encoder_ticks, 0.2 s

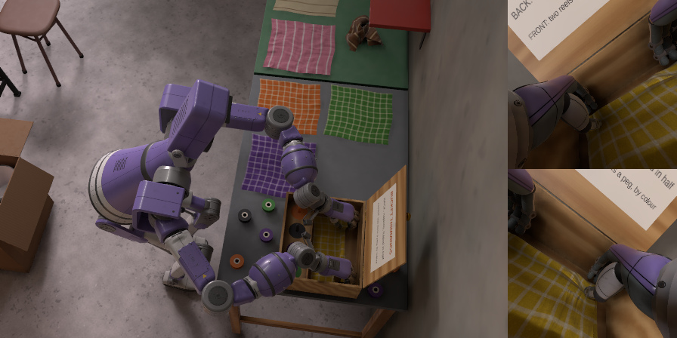R joints 115 54 -84 97 43 -54 57, 676 -239 815, 23 0 -97, 97 0 23, 16, tips 15 30 124, 22 63 125, 3 61 125, -13 62 122. L joints 119 9 -90 79 35 -73 79, 674 -62 815, 23 0 -97, -97 0 -23, 22, tips 16 -28 125, 21 -65 125, 4 -64 125, -12 -64 122. Torso joints 266. Base. Camera 480 -864 2583, -8 49 -87, 99 14 -1
3357,2660,1090,3148,2533,1435,2699,16,15,30,124,22,63,125,3,61,125,-13,62,122,3407,2153,1021,2951,2443,1212,2947,22,16,-28,125,21,-65,125,4,-64,125,-12,-64,122,266,0,0,2048

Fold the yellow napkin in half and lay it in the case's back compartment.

3357,2660,1090,3148,2533,1435,2699,24,15,27,125,21,65,126,4,66,125,-13,66,122,3407,2153,1022,2951,2443,1213,2947,23,15,-28,125,21,-66,125,4,-66,125,-12,-65,122,266,0,0,2048
